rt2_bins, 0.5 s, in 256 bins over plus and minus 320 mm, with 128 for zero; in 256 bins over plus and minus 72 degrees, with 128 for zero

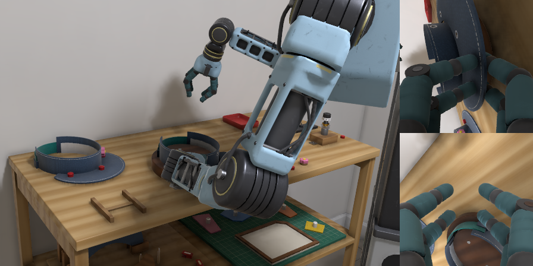R 492 -409 976, 35 -14 -93, -91 -28 -30, 27, tips 19 -22 131, 19 22 131, -19 22 131, -19 -22 131. L 376 -102 856, 14 -89 -43, -4 42 -90, 0, tips 19 14 132, 19 4 120, -19 5 121, -19 16 133. Base. Camera 20 945 1365, 30 -89 -34, -94 -34 5

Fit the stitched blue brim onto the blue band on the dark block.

0 128 128 128 128 128 128 192 128 128 128 128 128 128 128 128 128 128 128 128 128 128 126 128 127 128 255 128 128 128 128 128 128 128 128 128 128 128 128 128 128 128
